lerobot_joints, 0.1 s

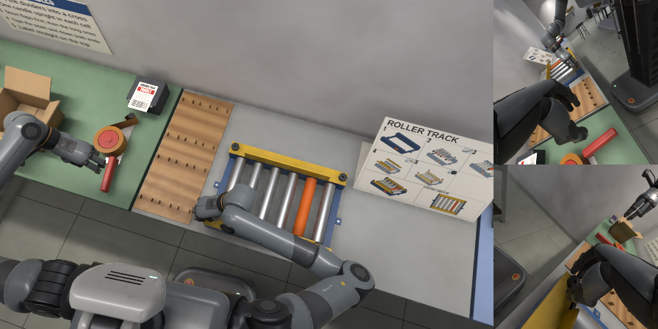R joints 30 51 -58 133 64 -61 -21, 348 1 85, 0 1 -100, -10 99 1, 28, tips 16 24 123, 25 69 125, 6 69 125, -13 40 66. L joints -15 83 18 114 121 -84 -73, 400 382 210, 1 0 -100, 0 100 0, 43, tips 17 -17 124, 26 -76 125, 6 -76 125, -13 -40 66. Torso joints 691. Base. Camera 121 -177 1221, 35 8 -93, 21 -98 -1
{"right_j1.pos": 29.8, "right_j2.pos": 51.0, "right_j3.pos": -58.3, "right_j4.pos": 133.4, "right_j5.pos": 64.3, "right_j6.pos": -60.7, "right_j7.pos": -21.4, "right_grip.pos": 29, "right_thumb_x.pos": 16.0, "right_thumb_y.pos": 24.0, "right_thumb_z.pos": 123.3, "right_index_x.pos": 25.5, "right_index_y.pos": 68.6, "right_index_z.pos": 124.6, "right_middle_x.pos": 5.6, "right_middle_y.pos": 68.6, "right_middle_z.pos": 124.7, "right_ring_x.pos": -13.1, "right_ring_y.pos": 40.3, "right_ring_z.pos": 66.0, "left_j1.pos": -14.6, "left_j2.pos": 83.2, "left_j3.pos": 17.8, "left_j4.pos": 113.8, "left_j5.pos": 120.9, "left_j6.pos": -84.4, "left_j7.pos": -72.7, "left_grip.pos": 45, "left_thumb_x.pos": 16.8, "left_thumb_y.pos": -16.9, "left_thumb_z.pos": 123.5, "left_index_x.pos": 26.2, "left_index_y.pos": -76.4, "left_index_z.pos": 124.6, "left_middle_x.pos": 5.6, "left_middle_y.pos": -76.3, "left_middle_z.pos": 124.8, "left_ring_x.pos": -13.1, "left_ring_y.pos": -40.4, "left_ring_z.pos": 66.3, "t1.pos": 691.5, "forward.pos": 0.0, "left.pos": 0.0, "turn_left.pos": 0.0}

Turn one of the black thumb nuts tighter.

{"right_j1.pos": 30.7, "right_j2.pos": 51.6, "right_j3.pos": -56.9, "right_j4.pos": 134.8, "right_j5.pos": 65.8, "right_j6.pos": -61.8, "right_j7.pos": -20.5, "right_grip.pos": 29, "right_thumb_x.pos": 17.0, "right_thumb_y.pos": 24.0, "right_thumb_z.pos": 123.3, "right_index_x.pos": 25.2, "right_index_y.pos": 68.4, "right_index_z.pos": 124.6, "right_middle_x.pos": 5.6, "right_middle_y.pos": 69.5, "right_middle_z.pos": 124.7, "right_ring_x.pos": -13.3, "right_ring_y.pos": 40.3, "right_ring_z.pos": 66.3, "left_j1.pos": -14.6, "left_j2.pos": 83.2, "left_j3.pos": 17.8, "left_j4.pos": 113.8, "left_j5.pos": 120.9, "left_j6.pos": -84.4, "left_j7.pos": -72.7, "left_grip.pos": 45, "left_thumb_x.pos": 16.8, "left_thumb_y.pos": -16.9, "left_thumb_z.pos": 123.5, "left_index_x.pos": 26.1, "left_index_y.pos": -76.2, "left_index_z.pos": 124.6, "left_middle_x.pos": 5.6, "left_middle_y.pos": -76.3, "left_middle_z.pos": 124.9, "left_ring_x.pos": -13.3, "left_ring_y.pos": -40.3, "left_ring_z.pos": 66.1, "t1.pos": 691.5, "forward.pos": 0.0, "left.pos": 0.0, "turn_left.pos": 0.0}
